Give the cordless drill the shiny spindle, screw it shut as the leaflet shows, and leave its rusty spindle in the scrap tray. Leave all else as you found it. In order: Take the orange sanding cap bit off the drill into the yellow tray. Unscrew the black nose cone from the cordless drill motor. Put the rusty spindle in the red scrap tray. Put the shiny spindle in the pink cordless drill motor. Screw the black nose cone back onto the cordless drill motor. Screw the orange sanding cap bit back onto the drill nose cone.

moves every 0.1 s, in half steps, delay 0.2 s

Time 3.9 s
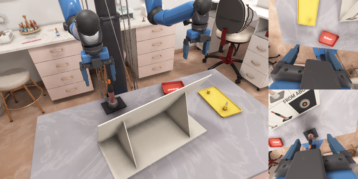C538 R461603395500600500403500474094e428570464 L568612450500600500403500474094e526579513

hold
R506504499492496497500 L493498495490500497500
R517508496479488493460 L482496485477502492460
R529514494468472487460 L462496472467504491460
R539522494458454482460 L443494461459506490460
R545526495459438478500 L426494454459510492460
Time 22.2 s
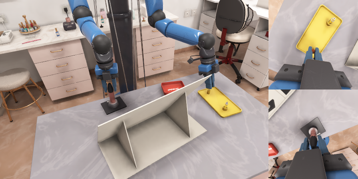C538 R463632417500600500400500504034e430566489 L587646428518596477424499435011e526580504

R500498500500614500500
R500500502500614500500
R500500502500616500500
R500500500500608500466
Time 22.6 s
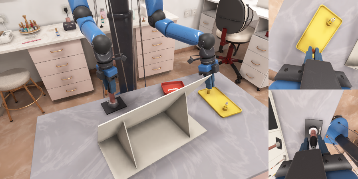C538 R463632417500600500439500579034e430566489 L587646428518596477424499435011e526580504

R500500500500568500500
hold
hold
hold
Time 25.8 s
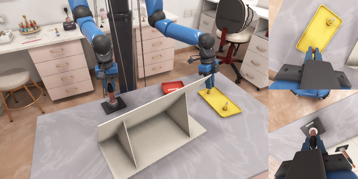C538 R463632417500600500599500514025e430566489 L587646428518596477424499435011e526580504

hold
hold
R500498500500500500514
R500498500500500500509
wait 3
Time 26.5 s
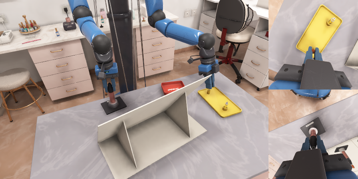C538 R463632417500600500599500514033e430566489 L587646428518596477424499436011e526580504

hold
hold
R500500502500500500505
hold
hold
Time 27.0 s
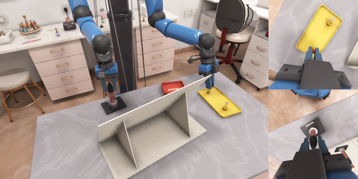C538 R463632417500600500599500514034e430566489 L587646428518596477424499436011e526580504

R500500500500526500500 L500502502
R500500500500572500500 L500508500
R500498500500604500500 L500512500
R500498500500616500500 L500510500
R500500500500616500500 L500508500
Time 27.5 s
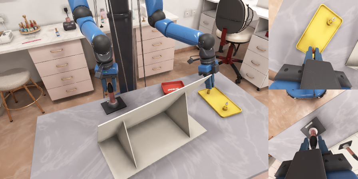C538 R463632417500600500599500489034e430566489 L587647428518596477424499435011e526580504

R500500500500616500500
R500500500500616500500
R500500500500616500500
R500500500500616500500
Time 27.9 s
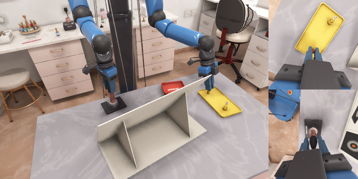C538 R463632417500600500555500417034e430566489 L587648428518596477424499435011e527580503

R500500500500616500500
R500498502500616500500
R500498502500616500500
R500500500500616500500
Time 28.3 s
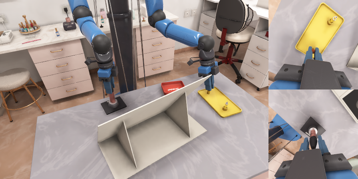C538 R463632417500600500471500404034e430566489 L587648428518596477424499435011e527580503

R500500500500616500500
R500500500500616500500
R500500500500614498500
R500498500500614498500
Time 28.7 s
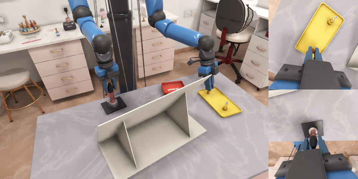C538 R463632417500600500408500461034e430566489 L587648428518596477424499435011e527580503

R500500500500616500500
R500500500500616500500
R500500500500616500500
R500500500500616500500
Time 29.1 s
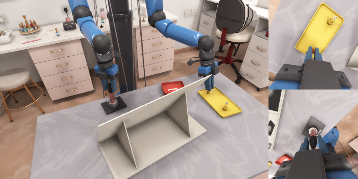C538 R463632417500600500411500546034e430566489 L587648428518596477424499435011e527580503

R500498500500616500500
R500498500500590500466 L500500500500500500523
R500500500500542500500
R500500500500510500500
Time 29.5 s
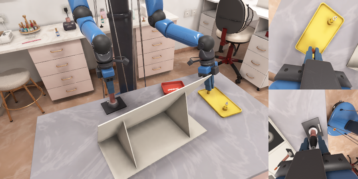C538 R463632417500600500479500598034e430566489 L587648428518596477424499435011e527580503

hold
hold
hold
hold
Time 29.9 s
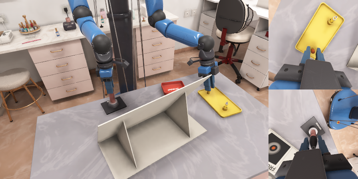C538 R463632417500600500498500600034e430566489 L587648428518596477424499435030e527580503

hold
R500500500500474500500 L500490500
R500500500500428500500 L500476502
R500500500500396500500 L490464500498508500500
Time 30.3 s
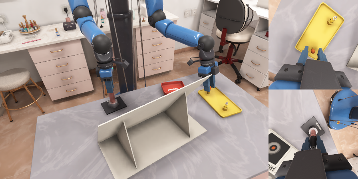C538 R463632417500600500497500600025e430566489 L587648428518596477424499435034e527580503

R500500500500386500500 L474456498498520498500
R500500500500384500500 L448454496497534495500
R500500500500384500500 L420454492493548495500
R500500500500384500500 L398456491492556497500
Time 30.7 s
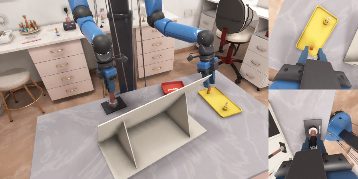C538 R463632417500600500443500583025e430566489 L585642428518595475421499439034e525581506

R500500500500384500500 L388456491492556499500
R500500500500384500500 L382458490490556499500
R500500500500384500500 L380458490490558499500
R500500500500384500500 L380458490492560501500
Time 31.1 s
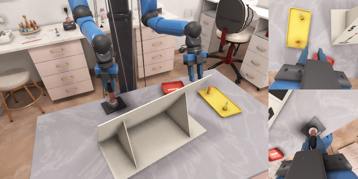C538 R463632417500600500400500498025e430566489 L564631427508593465403500476034e517582515

R500500500500384500500 L380460492491560503500
R500500500500384500500 L384462493491558503500
R500500500500384500500 L396466492493554503500
R500500500500386500500 L412474495495548503500
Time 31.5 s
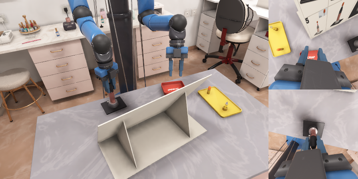C538 R463632417500600500438500422025e430566489 L538622425492590458402500519034e513582523

R500500500500386500500 L428480495495540503500
R500500500500384500500 L444486496497528504500
R500500500500384500500 L462492498497516504500
R500500500500384500500 L480496499498508502500
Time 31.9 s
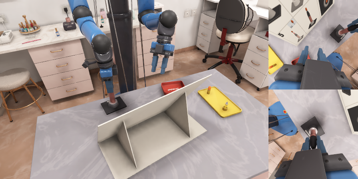C538 R463632417500600500520500402025e430566489 L518616424476589460415501553034e513582523

R500500500498384500500
R500500500498384500500
R500500500500384500500
R500500500500410500500
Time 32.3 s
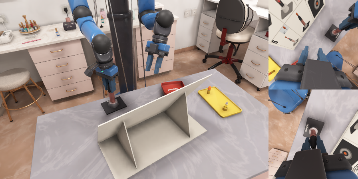C538 R463632417500600500583500444025e430566489 L513615424472588461419501559034e514582523

R500500500500456500500
hold
hold
R500500500500500500514
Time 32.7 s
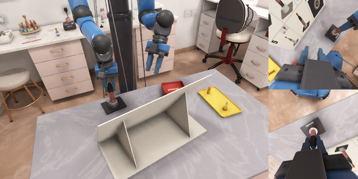C538 R463632417500600500599500514025e430566489 L513615424472588461419501559034e514582523

R500500500500500500509
hold
hold
R500500500500508500500
R500498500500550500500
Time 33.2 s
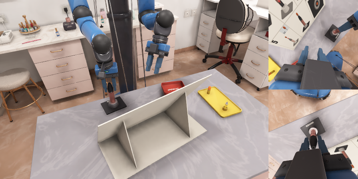C538 R463632417500600500599500514039e430566489 L513615424472588461419501559034e514582523

R500498502500592500500
R500500502500612500500
R500500500500616500500
R500500500500616500500
